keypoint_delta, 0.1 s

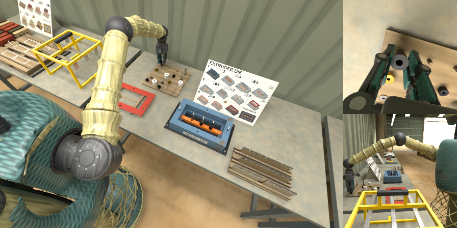R -35 801 1076, 0 100 0, 90 0 -44, 27. Base. Camera 863, 4 82 57, 100 -5 0

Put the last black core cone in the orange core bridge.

R500481500524501487475501511 B500500500
